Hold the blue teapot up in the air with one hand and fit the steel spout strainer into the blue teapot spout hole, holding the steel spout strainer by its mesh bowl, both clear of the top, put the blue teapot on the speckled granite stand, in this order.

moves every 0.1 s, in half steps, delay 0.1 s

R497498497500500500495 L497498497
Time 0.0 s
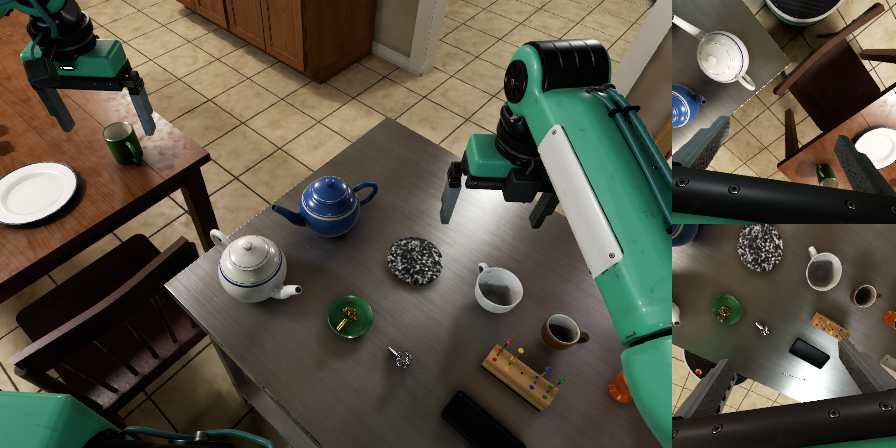C553 R551616347500600500600500496110e558576255 L416609382500600499400500504110e329566351

R497504492500498500500
R496516482499494499495
R493536470499488499500
R488556458496480499495
R481578454494472497500e515550473
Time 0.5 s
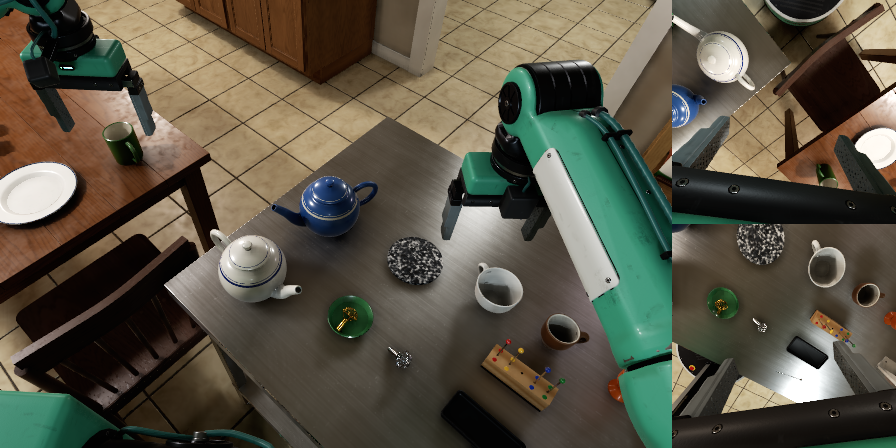C553 R550626340501600497600500507095e561584251 L416609382500600499400500504110e329566351

R471596455494466497495e508534474
R463604464491464497500
R457606472491464497495
R456608482491464497500
R455608489493466499495
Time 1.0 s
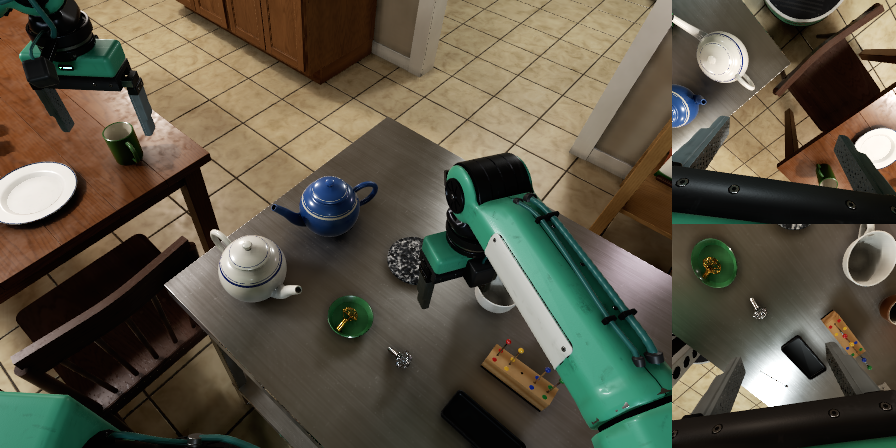C553 R540654333505600492592499539080e563590248 L416609382500600499400500503110e329566351

R455610492493468499500
R457610492494470497495
R466604492496476499500
R476594493499484499495
R486574495499490499500
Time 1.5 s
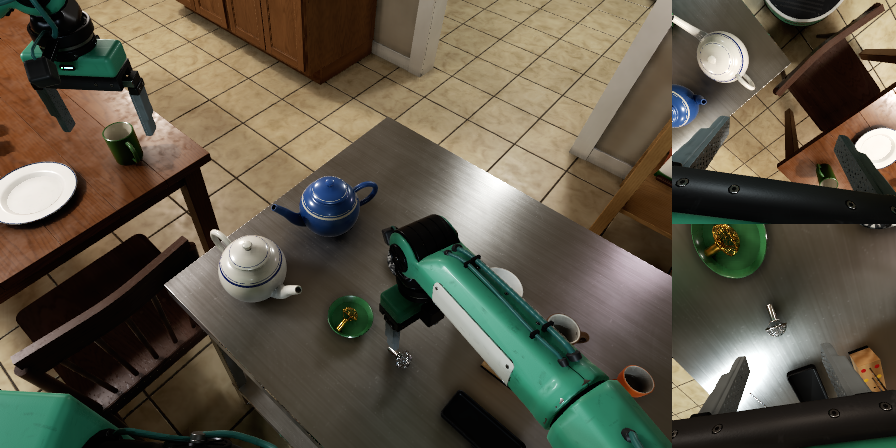C553 R532679332508599489582500557070e566603256 L416609382500600499400500504110e329566351

R493550496
R497526497500498500500
R500508497
hold
hold
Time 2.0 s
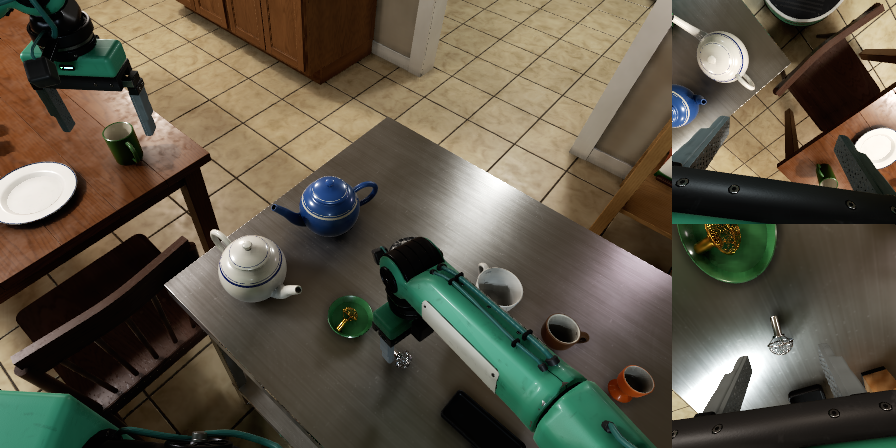C553 R531687332508599489581500559070e567606258 L416609382500600499400500503110e329566351

hold
hold
R497498497
R496496496
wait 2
R499496499
hold
R499498499500500500492
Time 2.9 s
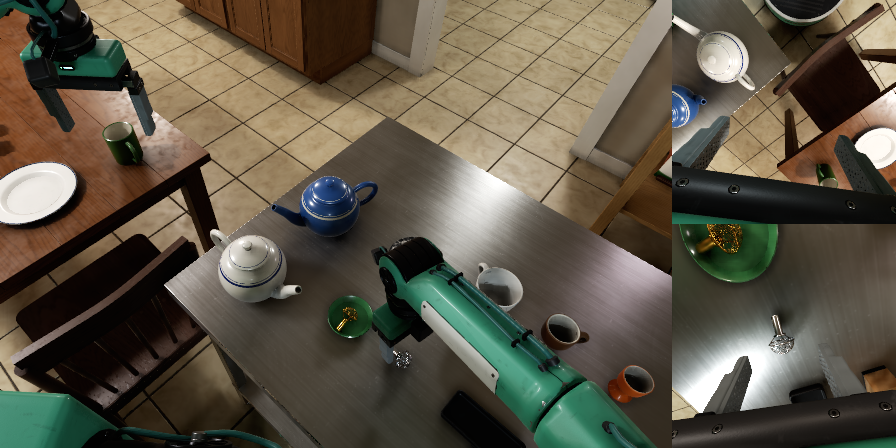C553 R531686331508599489581500559070e567606258 L416609382500600499400500503110e329566351

R499506496500496500500
R497514494500490500493
R497530492500486500500
R498542490503486500493
R498544490500490500500
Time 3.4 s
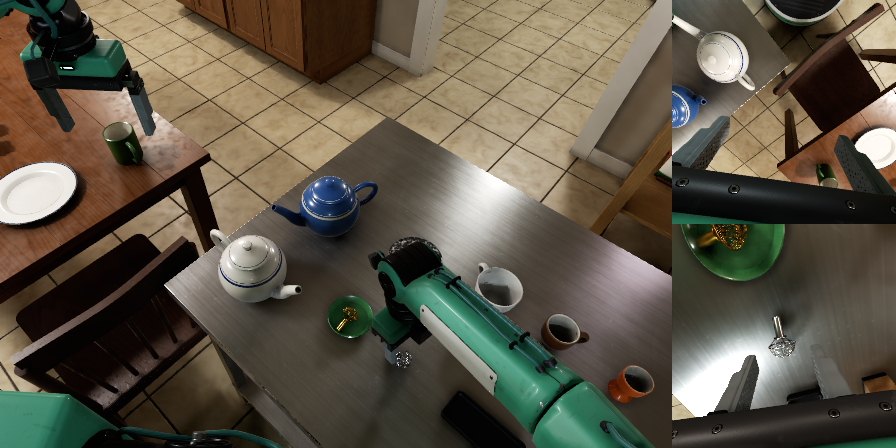C553 R531693330509599490576500565048e567607258 L416609382500600499400500504110e329566351

R501536493
R501530496
R501522496
R499510496
R499502496
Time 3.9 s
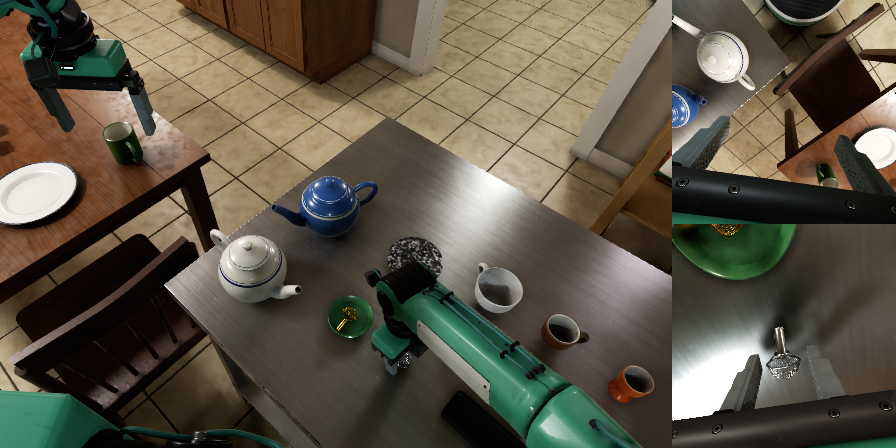C553 R532700330509599489575500567048e567610259 L416609382500600499400500504110e329566351

hold
R499498499
R499498499501500499460
R499498499501500499460
R497498497500500500460
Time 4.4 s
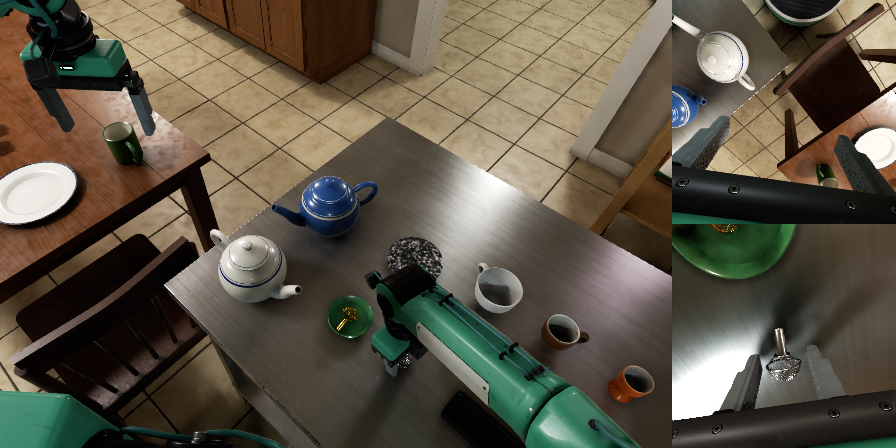C553 R532700329510599490575500567034e567610259 L416609382500600499400500503110e329566351

R499498499500500500490
R499498499500500500490
R499498499500500500490
hold
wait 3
R497482497
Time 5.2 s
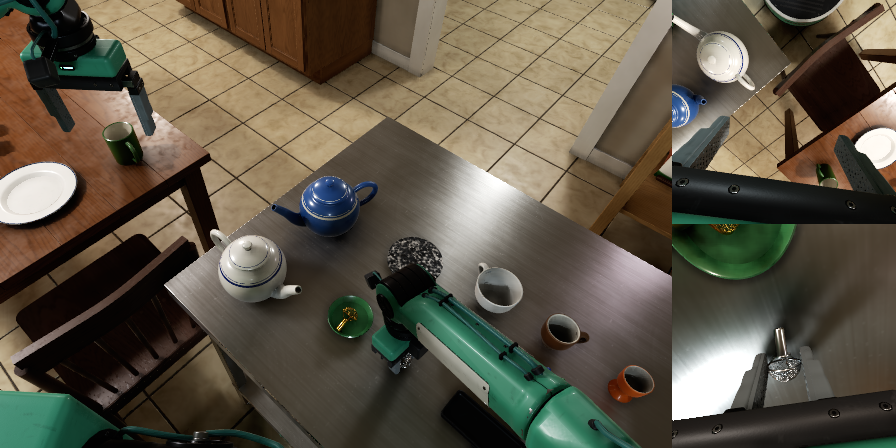C553 R532700330509599490575500567034e567610259 L416609382500600499400500504110e329566351

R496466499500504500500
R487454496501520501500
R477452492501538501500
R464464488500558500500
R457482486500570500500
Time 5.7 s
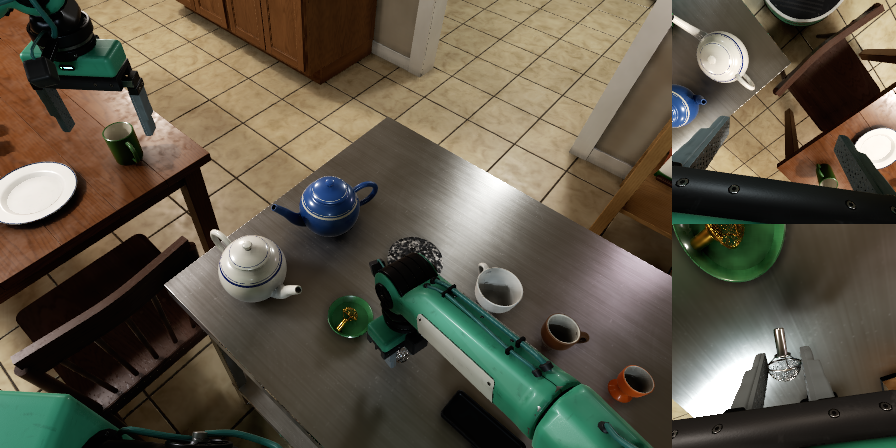C553 R526690328505599488592500539034e567605258 L416609382500600499400500503110e329566351

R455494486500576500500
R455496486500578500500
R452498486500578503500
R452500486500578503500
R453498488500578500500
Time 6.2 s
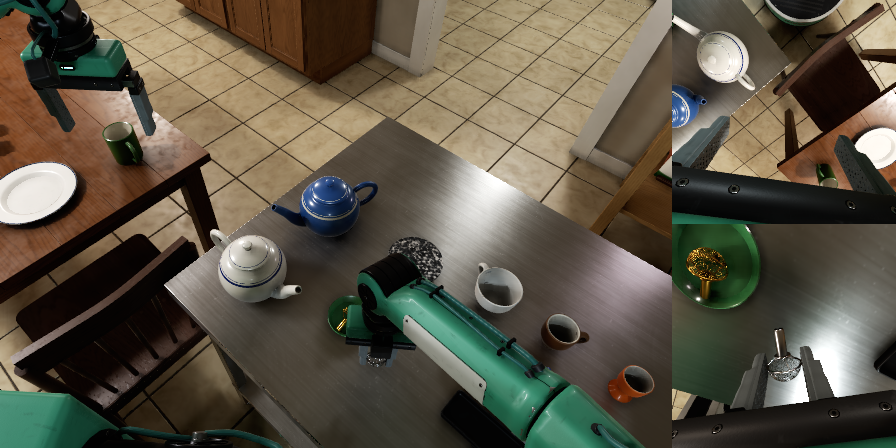C553 R515690325496599487596500471034e567608258 L416609382500600499400500504110e329566351

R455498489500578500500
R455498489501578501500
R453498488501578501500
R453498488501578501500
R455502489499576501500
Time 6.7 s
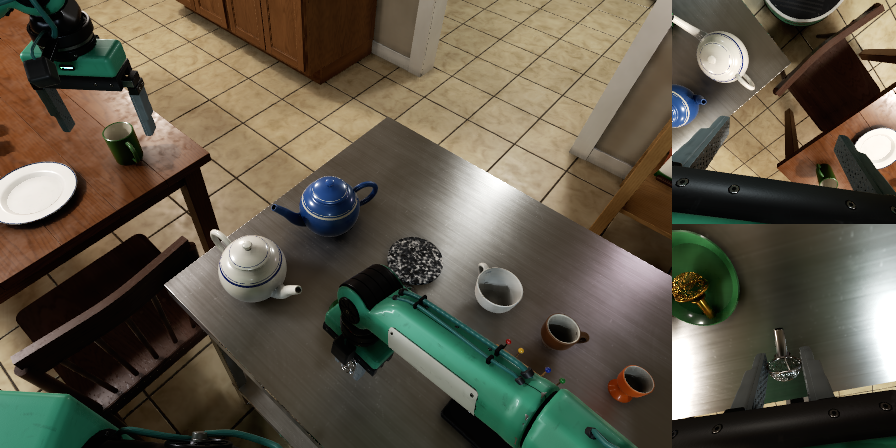C553 R503690322488599493554501416034e567608258 L416609382500600499400500503110e329566351

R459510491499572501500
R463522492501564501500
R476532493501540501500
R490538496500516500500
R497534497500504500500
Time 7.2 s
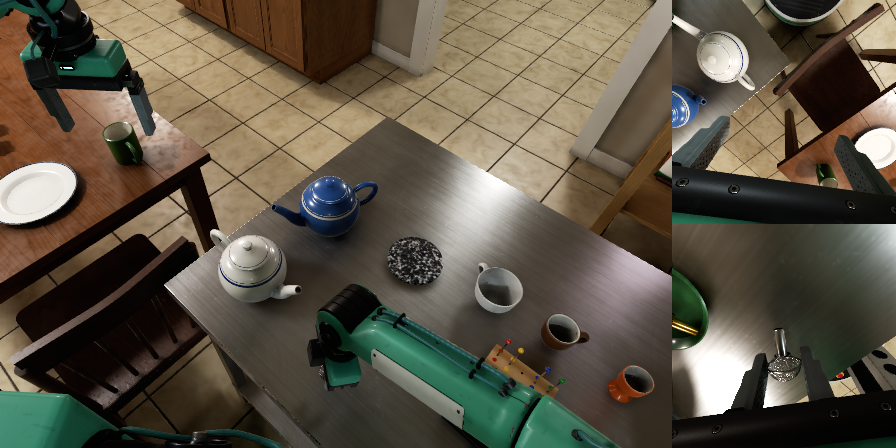C553 R497698321486599497519500402034e567613260 L416609382500600499400500504110e329566351

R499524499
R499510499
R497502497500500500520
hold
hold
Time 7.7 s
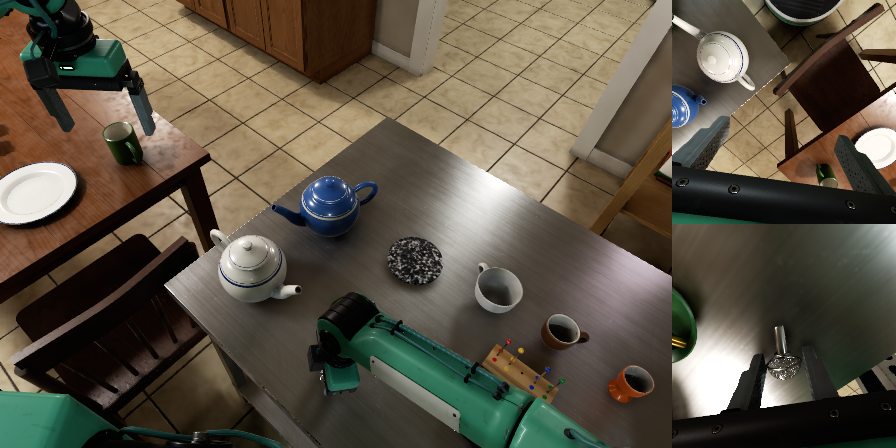C553 R497700321485599498519501402054e567615261 L416609382500600499400500504110e329566351

hold
hold
hold
hold
hold
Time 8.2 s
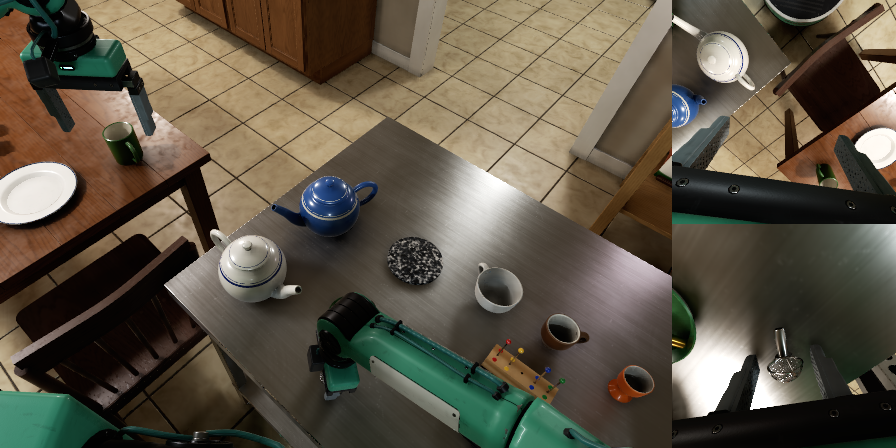C553 R497700321485599498519501402054e567615261 L416609382500600499400500503110e329566351

hold
hold
hold
hold
hold
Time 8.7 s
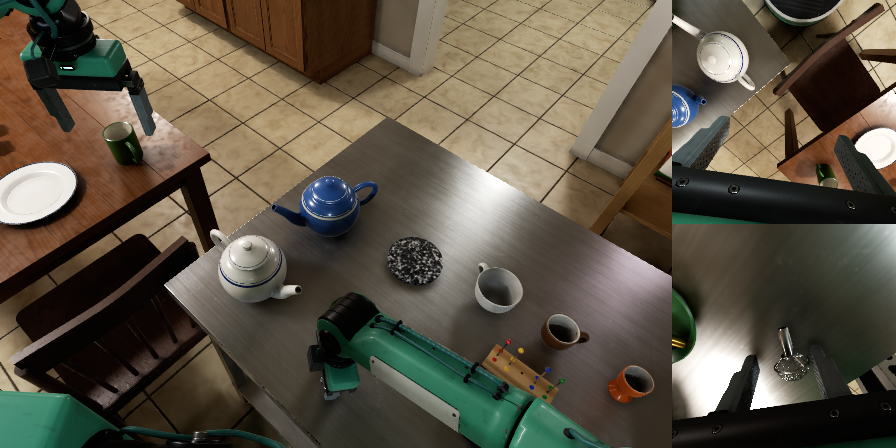C553 R497700321485599498519501402054e567615261 L416609382500600499400500504110e329566351

hold
R501484496501500499518 L506506489499494496497
R504466496501500499520 L518516476497484494494
R507442498 L533530460493472490500
R510422507 L549544444489462486496
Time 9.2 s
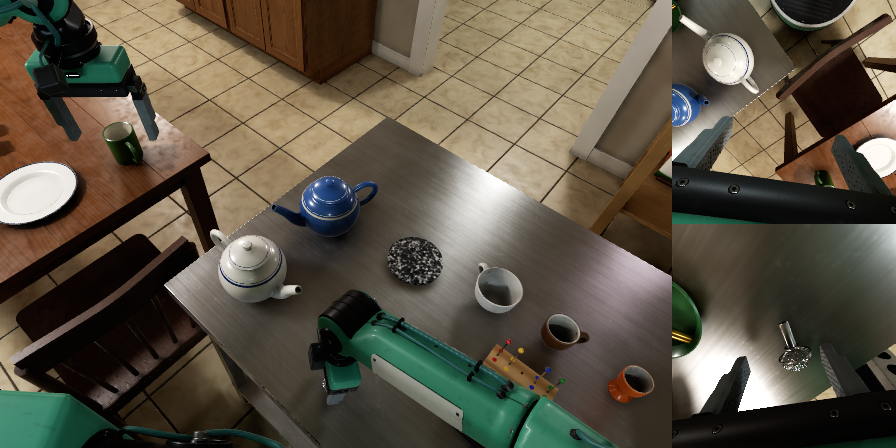C553 R498692321486599498519501402074e567609259 L421614376505600496401505489100e329567352

R515414537499498501500 L563556433486454483500
R516418569497496503503 L570560426486448480497e517512508
R518432593499496504500 L574562424484444479500e517508505
R517444603499494504500 L574562424484444479496
R515456607499494501500e480654601 L574564424484444479500
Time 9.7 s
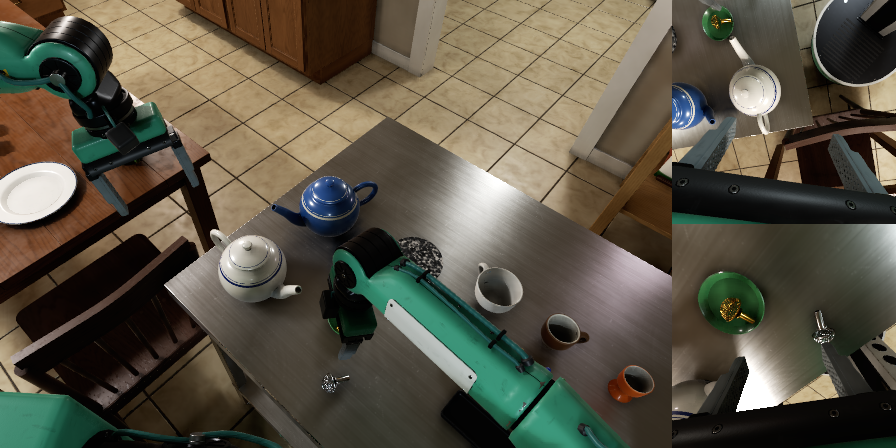C553 R503675339484599497522500402077e567625266 L439629360523597490416515448093e334570354

R516462610499494501503 L574562424484444479497
R516466613500494503500e463580612 L573562423484444479500
R517472612499494504500e467534605 L571560424486444478497
R520476611499494501500e472498601 L573560426486444478500
R520478611500494500504e471482595 L571560427484444479496
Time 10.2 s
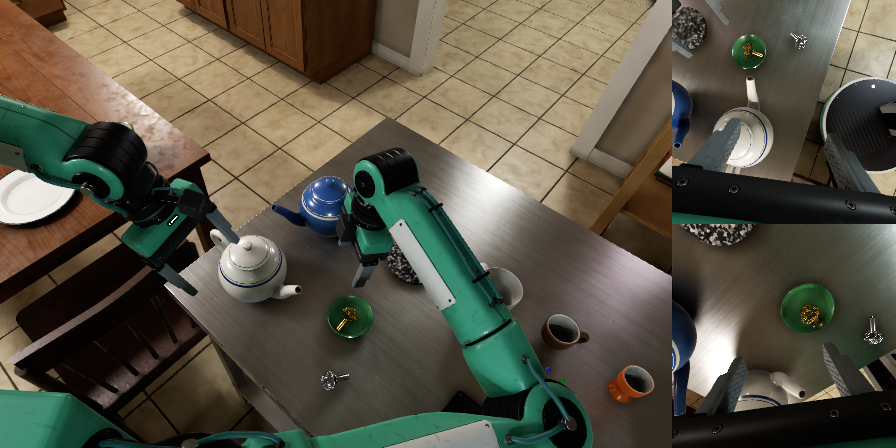C553 R509666371481598494528499404084e559642292 L461647339546589496461516409083e347565352

R520482603501494501500e470482585 L567556434486448480500
R518486593500494503500e471482572 L559552443488454483500
R514492572501496501500e474490558 L543540456491466486500
R506494540e483496534 L519522474496482493500e548488471
L503504491e492536537
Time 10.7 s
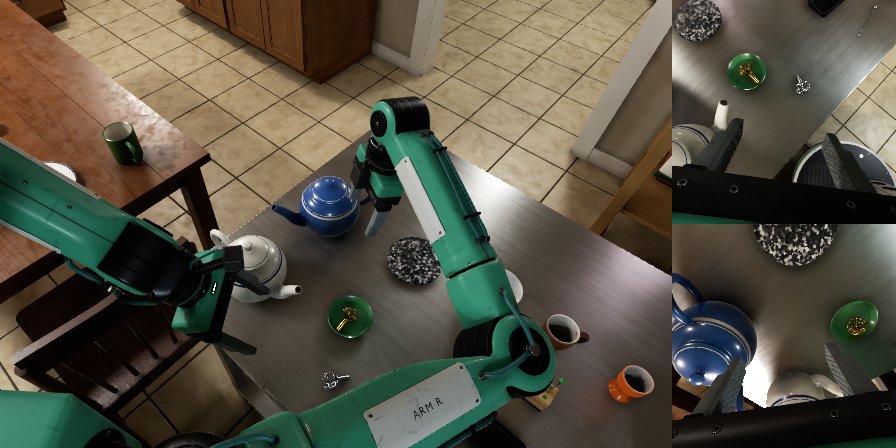C553 R513664388479597493532500405084e553638309 L473657328555584505491512401083e371551335

L494498500e468564567
Le467568565
L500498497e471576561
L503496494501502499500e475580557
Le478586554
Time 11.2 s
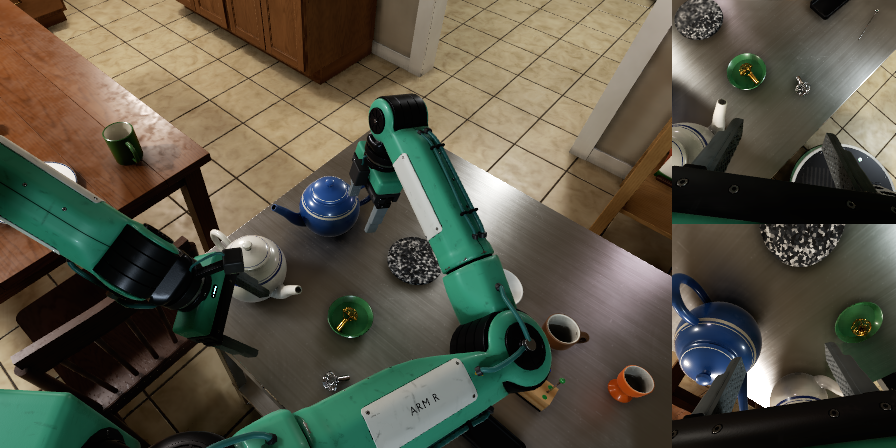C553 R513664389479598493531500405084e553638308 L472657329555583505491512401083e363568351

Le477586550
L497498500e482590544
Le485592538
L500498497e491596533
R503498517500498500500e492494520 L511512486499490496497e512590522
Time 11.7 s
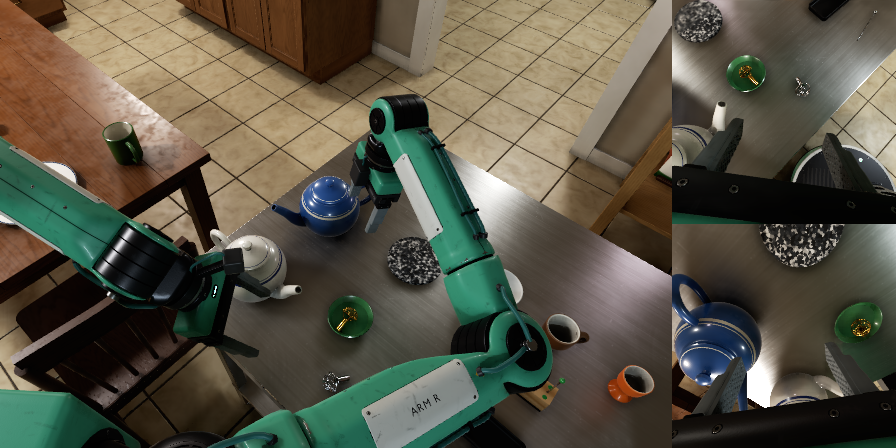C553 R512664389480598493531500405084e553638308 L472657329555583505491511401083e359591362

R514494563499496501500e471482556 L538540464491472489500
R522492600500494503503e452478584 L559566448487458485497
R525496611500494503500 L564582448487458485500
R524506604499494501504 L557586458491464486496
R518518590499494501500 L544586473496476490500
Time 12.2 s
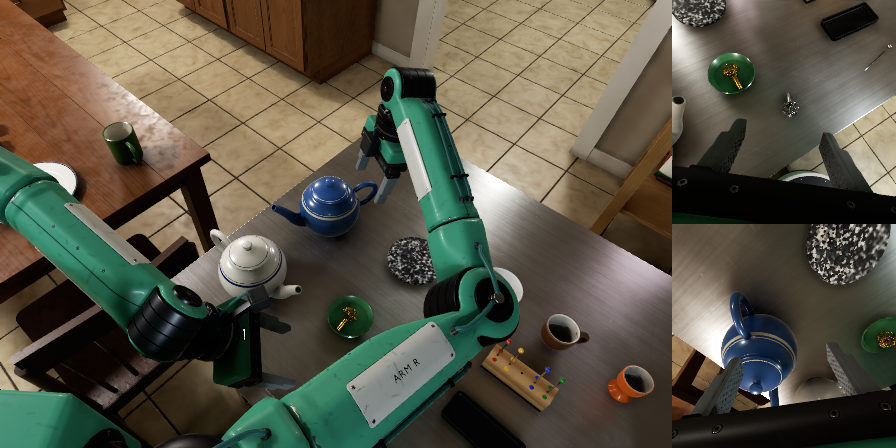C553 R519665414477597490536499407089e541633327 L487676318561578516524501403073e376612360

R512526568 L530574484497486494497
R508528541501498499500 L520554491497492497500e524540490
R506522520 L511532494
R503510506 L506514494
hold
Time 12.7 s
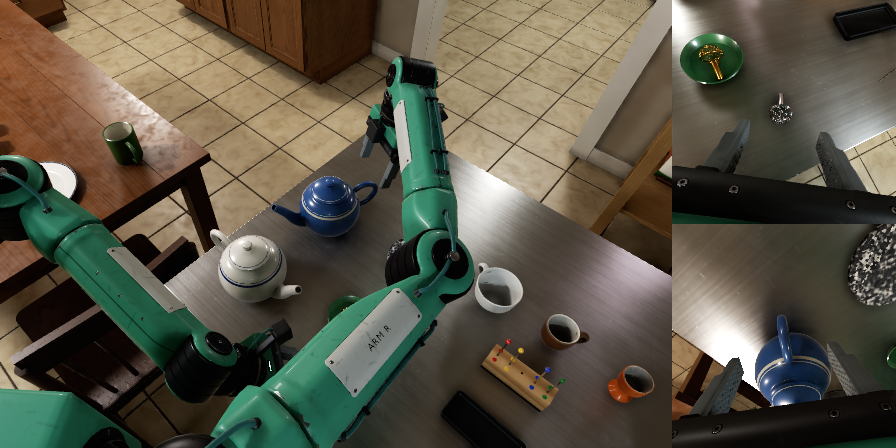C553 R521670423477597490538499407089e532632336 L491687317561577518529500404070e383623358

hold
R497498497
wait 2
L494496497
R496498496
hold
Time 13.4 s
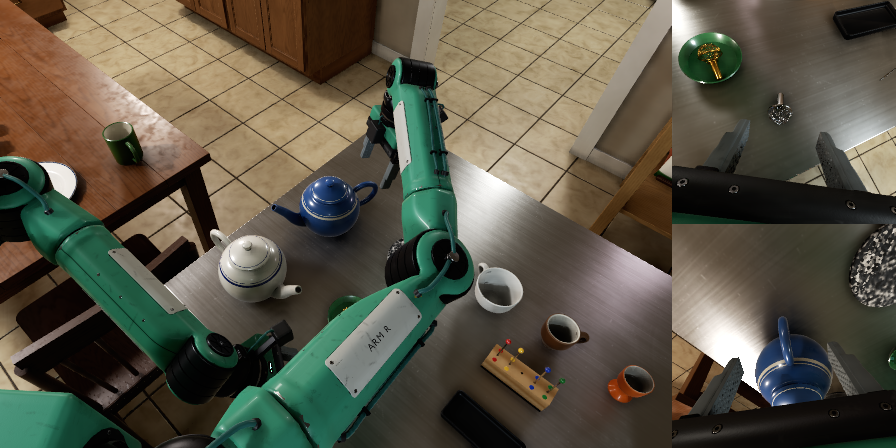C553 R520670423477597490538500407089e532633336 L491686317561577518529500404070e383623358

hold
R499496499
R499498499500500500481 L500500497501500499492
R496512496501498501500 L504506501501496499500
R490530493501498501469 L513516507500494500485
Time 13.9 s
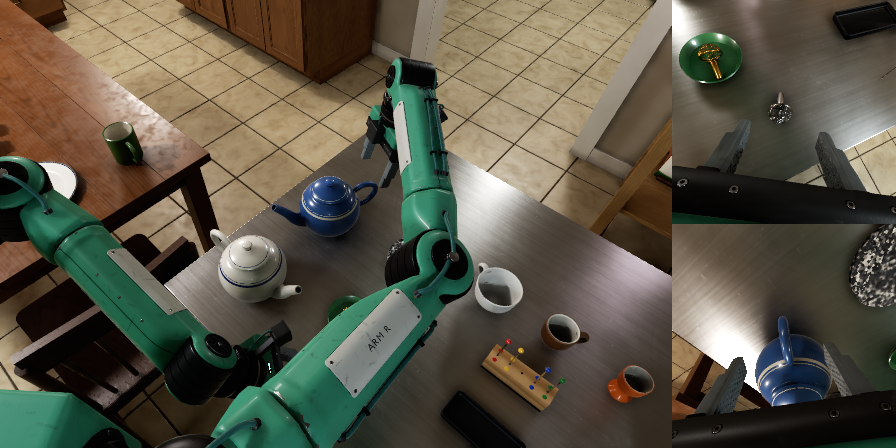C553 R520672423477597490538500408070e533633336 L491687317562576519530500405062e383623358

R487556490 L526530511500492500500
R481576490500500500484 L534540514501492499494
R480578489e497534494 L533542512501494499500
R480566489 L527534510e515536487
R486546492 L520524505e508542489
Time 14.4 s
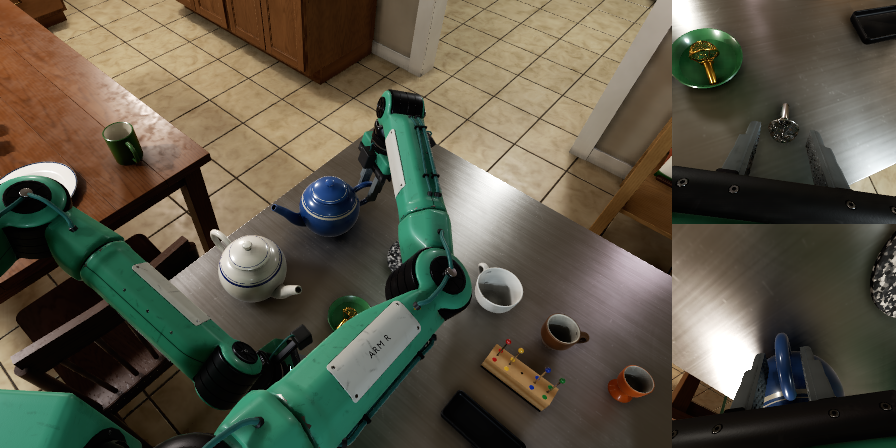C553 R516689421476597490539500408034e533641333 L499697320561576523535500406048e389631354

R489532494 L514518505e504542490
R491516497 L509510503e499526496
R494506497 L503504500
R497500497
hold
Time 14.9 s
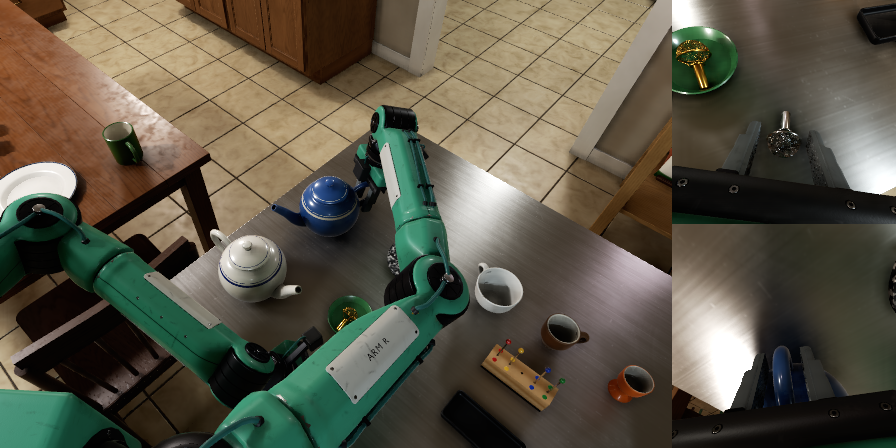C553 R515694420476597490539500408034e533644332 L501700321561576523535500406048e389637353

R499498496500500500466 L499498499500500500460
L499498499500500500460
L499498499500500500464
R499496499
hold
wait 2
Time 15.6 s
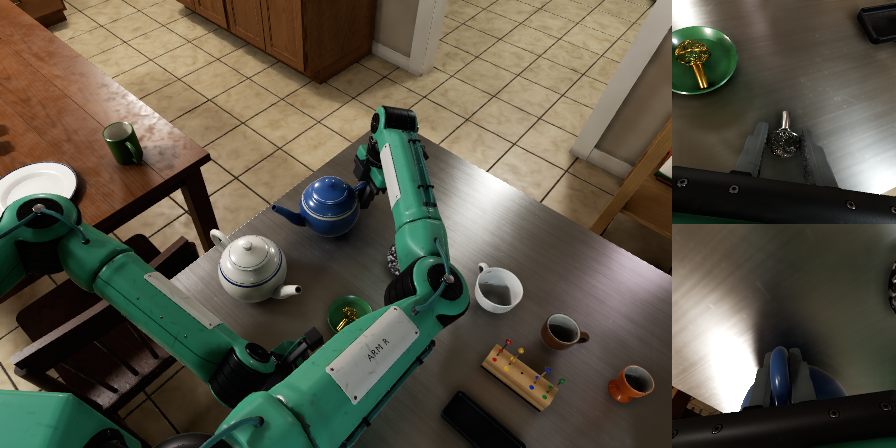C553 R515694420476597490539500408013e533644332 L501700321560576523535500406033e389637353

hold
R499494499
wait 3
R497488497 L497482497
R497480497 L496462499
R497468497 L493434502
R497456497 L489412506499498504500
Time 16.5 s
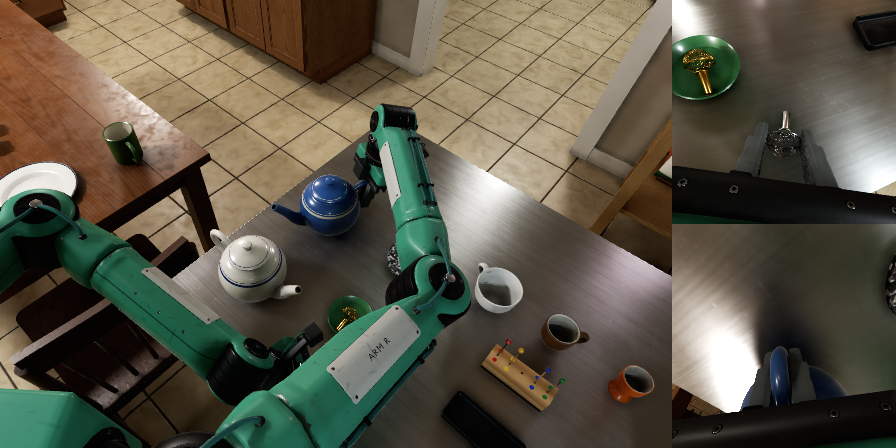C553 R515691420477597491539500408013e534643332 L501690322560576523535500406033e389633354

R497442494 L475398523496496510500e483428517
R498434490499498504500 L462396539493494516500
R503434475499496504500 L451400553492492520500
R507438459499494504500 L444404560489490523500
R511450443500492503500 L440406564489488523500
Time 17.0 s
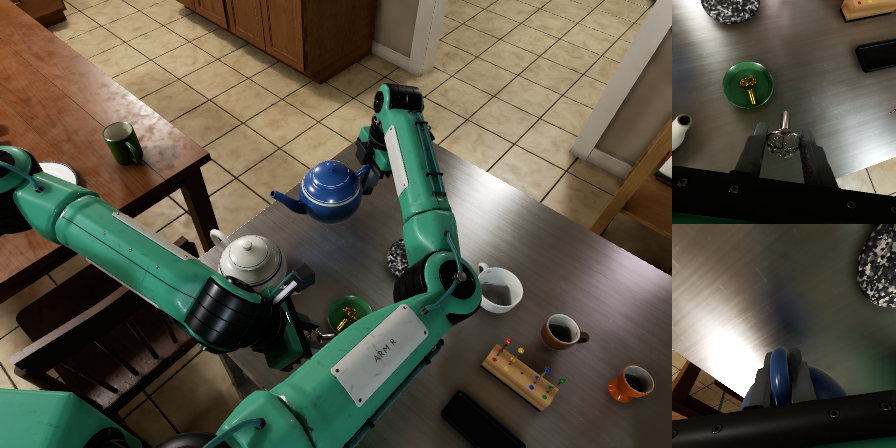C553 R516678416477597490541500409013e538638329 L491667333548585520541499409033e381615359

R512462433497490503500 L440408564489488526500
R512472431497488503500e539492454 L440408564489490526500
R512476431497488503500 L440410564489490526500
R511480435497490503500 L443416562489490523500
R509482442499492504500 L451428556490490521500
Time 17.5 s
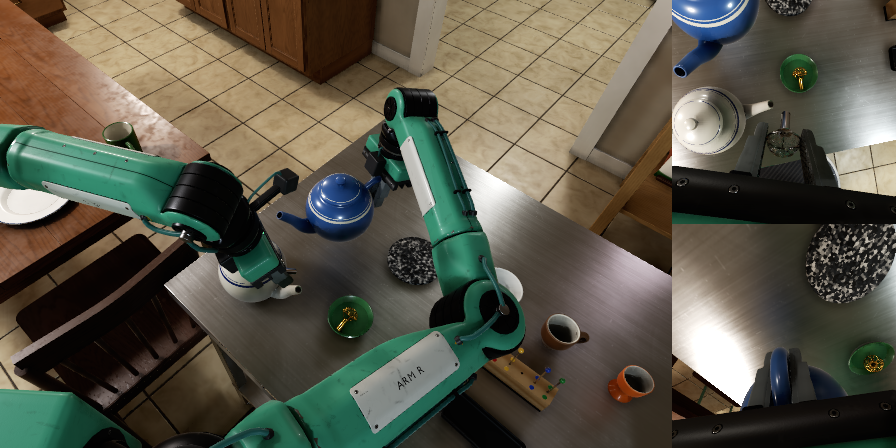C553 R520671399478597488550500413013e549637316 L476644349527595514549499413033e371600361

R506484453499494504500 L464450551493492518500
R507486462497494503500 L478472546495494514500
R502488472 L495500531497496509500
R500490480499498501500 L507518518
R500492489 L507518507
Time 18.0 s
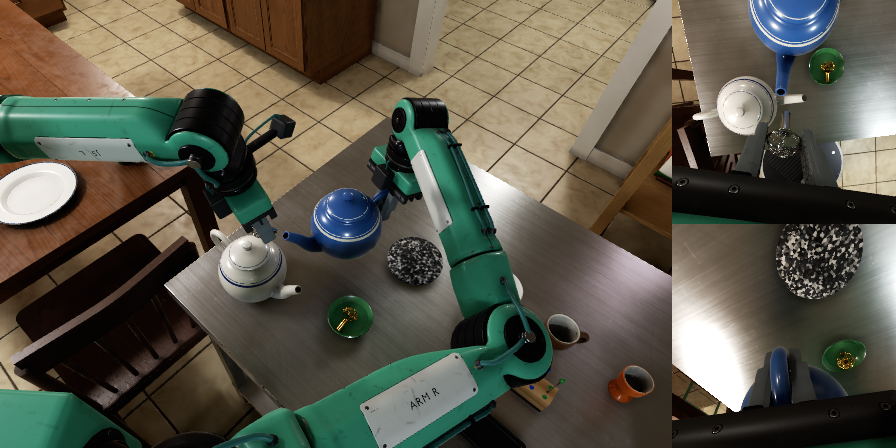C553 R522669391479597487554500416013e553636309 L472639359516598510553500415033e372597360

hold
R497494497497498503500 L497498497
hold
hold
hold
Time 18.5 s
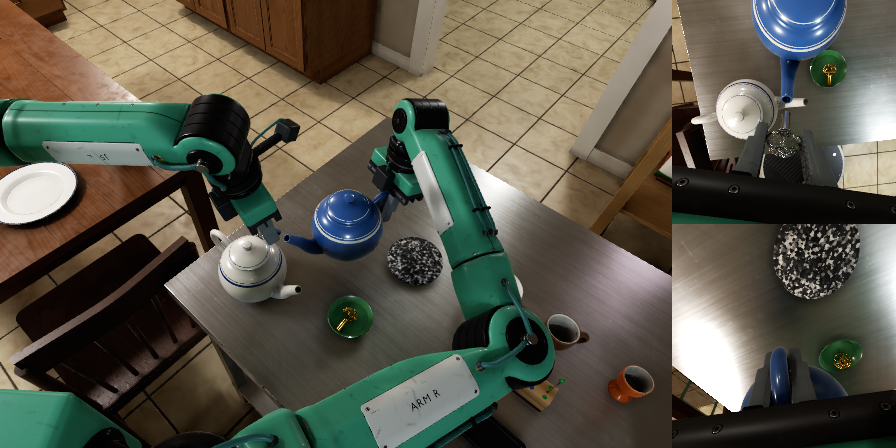C553 R522669390479597486555500416013e553636309 L473640360516598511553501415033e372598360

hold
R496494496
R496496496
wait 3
L501508501
L507516504499500499500
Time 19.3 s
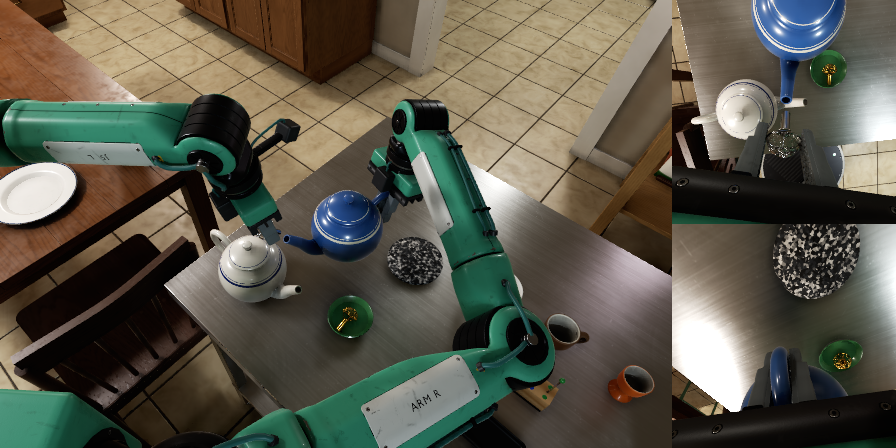C553 R522669390479597486555500416013e553636309 L473640360516598511553501415033e372598360

L509520506
L507516504
L503512503
L500508500
L499506499
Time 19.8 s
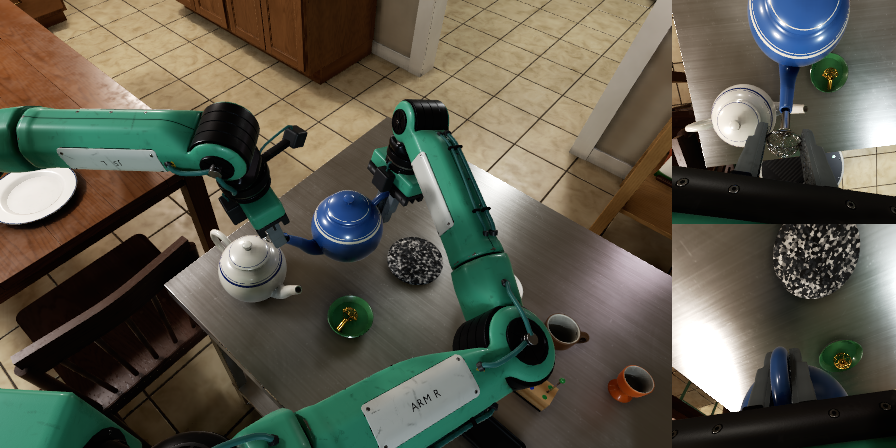C553 R522669390479597486555500416013e553636309 L475645362516598510553500415033e374601360

L497506497
L497506497
L496506496
L496504496
L496504496
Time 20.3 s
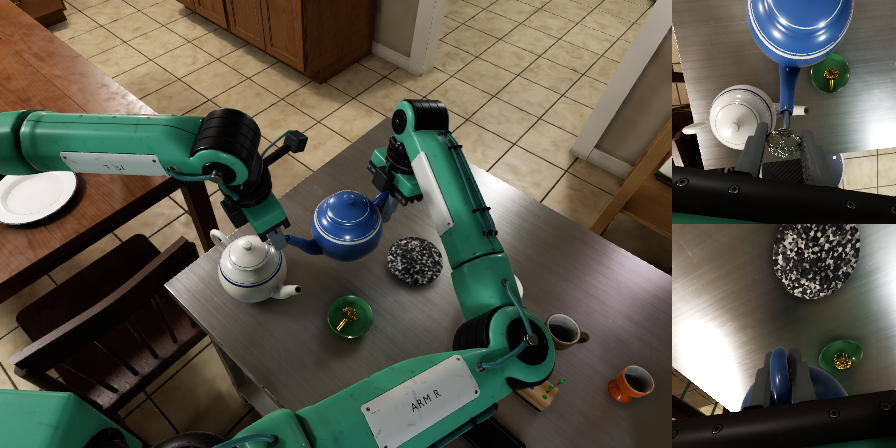C553 R522669390479597486554500416013e553636309 L475647361516598510553500415033e374602360

R497492497499500504500 L497504497
L501504499
L504504501
L504504501
hold
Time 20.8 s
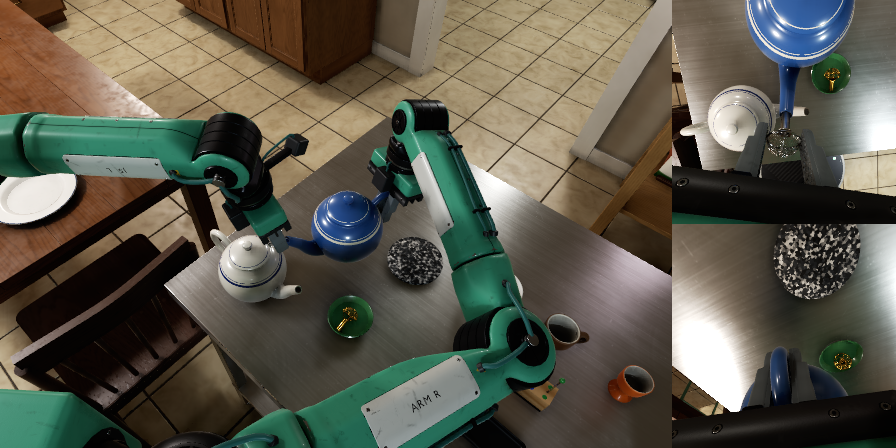C553 R522669390478597487555501416012e554636309 L476649362516598510553500415033e374602360

hold
R496494496
hold
hold
hold
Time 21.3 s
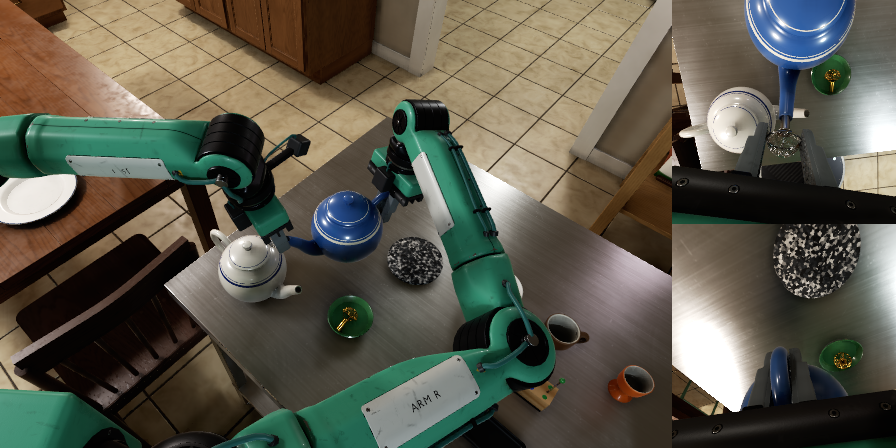C553 R522669390478597486554501416013e554636309 L476649362516598510553500415033e374603360

L500502500500500497500
L503508500501500496500
L504510501503500494500
L504510501504500496500
L503508503503500497500
L504508501503500497500
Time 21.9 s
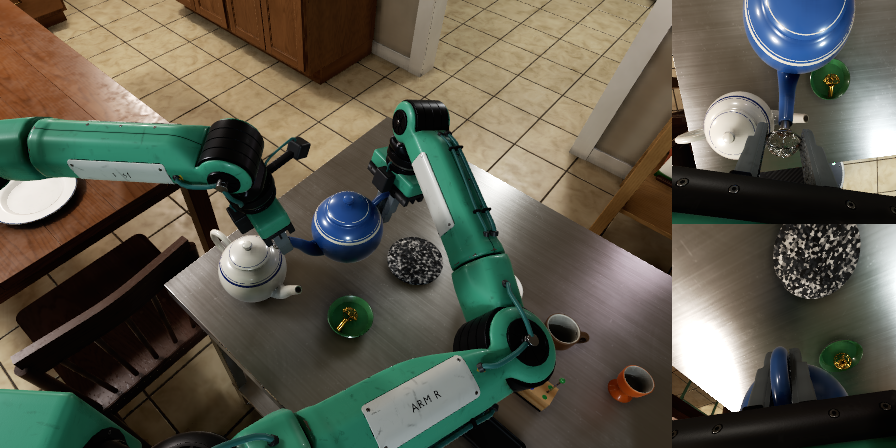C553 R522669390479597487554500416013e554636309 L477651363519597512553500415033e374604360

L506508503
L506508503
L504506501
L503504500
hold
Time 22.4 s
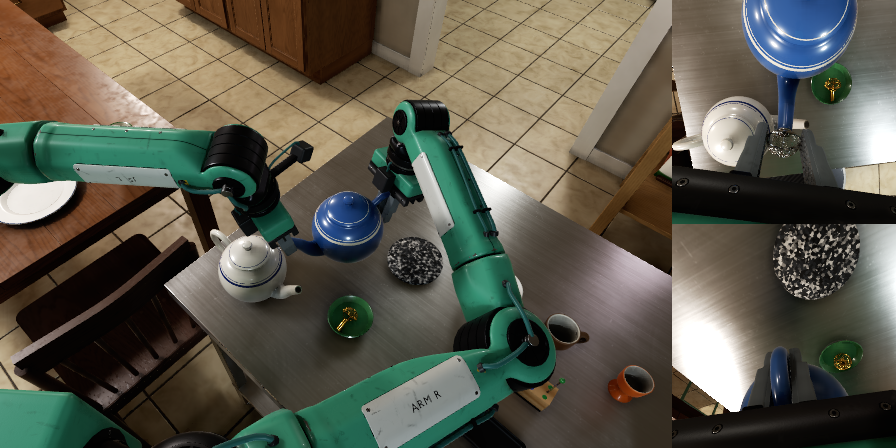C553 R522669390479597487554500416013e554636309 L479653364520597512553500415033e375605360

hold
hold
L497496497
L496492496
L496490496
L496492496
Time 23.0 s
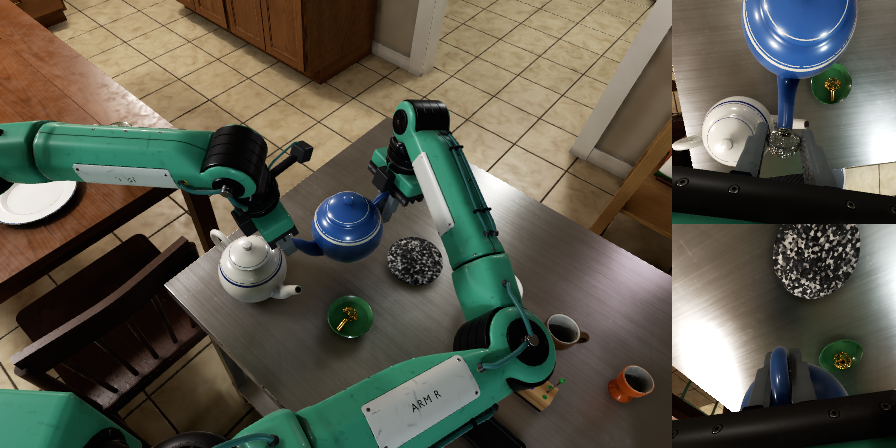C553 R522669390478596486555500416013e554636309 L478652363520597513553500415033e375605360

L496494496
hold
hold
L496496496499500499524
hold
L496496499500500500500
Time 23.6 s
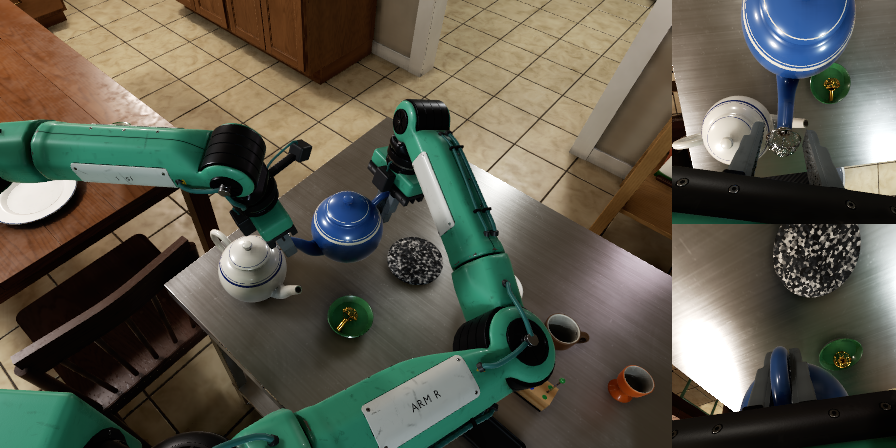C553 R522669390478597486555501416013e554636309 L478652363521597512553499415057e374605360

hold
L494494494
L487486490
R504494499 L474470483
R517496500 L460458475
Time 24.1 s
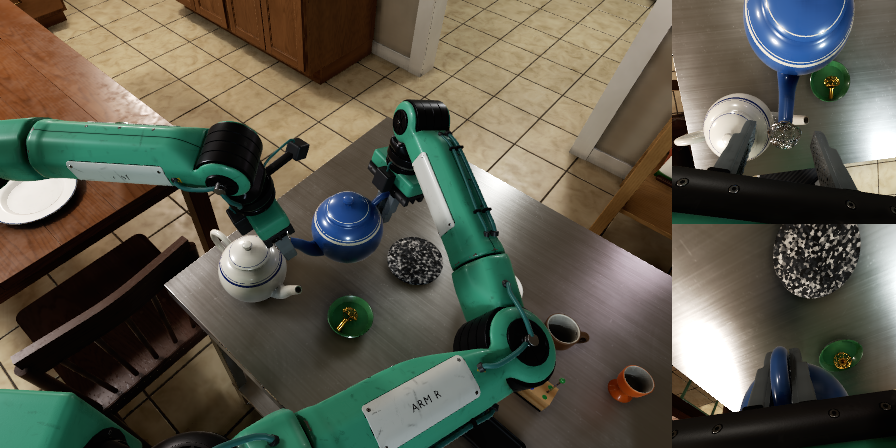C553 R523669390478597486555500416013e554636309 L475648361520597512553500415057e372603361

R538498504 L443452467
R561500506 L423456459
R582504510499502501500 L415464456
R601506514 L420472459
R606512517 L437480467
